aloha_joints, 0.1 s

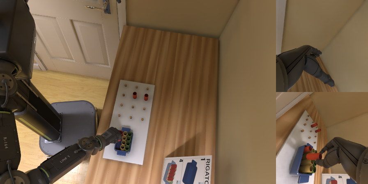R joints 40 81 -86 114 -29 -11 67, 427 -311 116, 44 -10 -89, 58 79 19, 9, tips 13 23 104, 13 52 105, 6 37 53, -9 36 47, -18 35 43. L joints 139 50 -120 138 -132 74 5, 506 135 530, 74 -57 -34, -54 -82 19, 81, tips 13 10 103, 18 -89 104, 3 -89 105, -11 -90 102, -24 -88 86. Torso joints 924. Camera 476 -567 1165, 6 42 -91, 100 -9 2
[2.418, 0.877, -2.089, 2.415, -2.312, 1.300, 0.096, 1.00, 0.013, 0.010, 0.103, 0.018, -0.089, 0.104, 0.003, -0.089, 0.105, -0.011, -0.090, 0.102, -0.024, -0.088, 0.086, 0.694, 1.421, -1.500, 1.992, -0.511, -0.187, 1.167, 0.11, 0.013, 0.023, 0.104, 0.013, 0.052, 0.105, 0.006, 0.037, 0.053, -0.009, 0.036, 0.047, -0.018, 0.035, 0.043, 0.924]

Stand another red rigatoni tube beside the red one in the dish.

[2.418, 0.878, -2.089, 2.415, -2.312, 1.300, 0.096, 1.00, 0.013, 0.010, 0.103, 0.018, -0.089, 0.104, 0.003, -0.089, 0.105, -0.011, -0.090, 0.102, -0.024, -0.088, 0.086, 0.609, 1.381, -1.436, 1.935, -0.625, -0.168, 1.249, 0.00, 0.013, 0.030, 0.103, 0.013, 0.046, 0.104, 0.006, 0.037, 0.054, -0.009, 0.036, 0.048, -0.018, 0.035, 0.044, 0.924]
